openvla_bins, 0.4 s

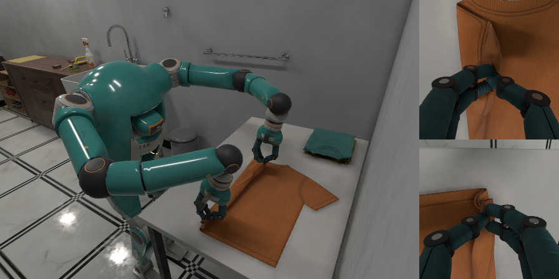R -8 223 768, -22 75 63, -81 -49 31, 0, tips 0 -9 144, 12 3 146, -12 2 145. L 196 74 955, -11 80 59, 83 40 -39, 0, tips 0 6 145, 12 -3 146, -12 -3 146. Base. Camera 1408, -6 -86 -50

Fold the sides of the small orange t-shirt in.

129 137 133 141 118 144 0 128 128 128 128 128 128 128 128 128 141 146 130 138 120 140 0 128 128 128 128 128 128 128 128 128 128 128 128
